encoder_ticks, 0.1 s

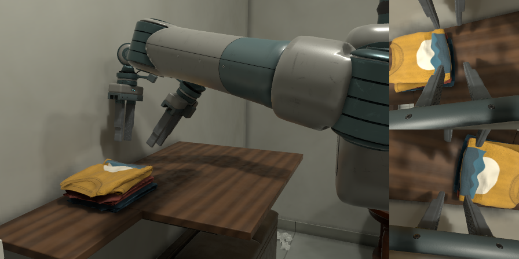R joints 89 24 -77 57 -91 93 -148, 787 -191 140, 3 16 -99, -3 99 16, 41. L joints 101 -15 -103 75 -110 87 90, 668 -195 137, 55 14 -82, 3 -99 -15, 41. Torso joints 690. Base. Camera 87 738 403, 42 -88 -21, -90 -43 -1
3061,2319,1169,2701,1013,3106,360,41,3193,1879,881,2896,797,3035,3077,41,690,0,0,2048

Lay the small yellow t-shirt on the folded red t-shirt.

3090,2306,1163,2696,1011,3137,377,46,3216,1901,907,2931,813,3043,3080,46,690,0,0,2048
